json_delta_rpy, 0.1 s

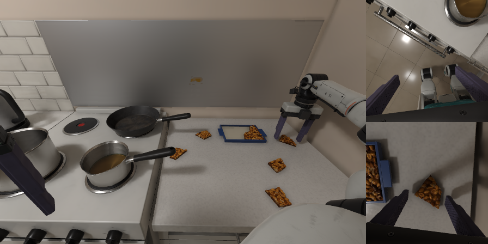R 250 -775 28, 0 0 -100, -78 -63 0, 85. L 361 95 229, 0 0 -100, 0 -100 0, 128. Base. Head -39 32. Camera 140 -57 445, 66 -54 -53, -63 -78 0

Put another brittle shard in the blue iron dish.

{"right": {"position": {"x": 0.6, "y": 0.4, "z": -1.0}, "grip": 0.44}}
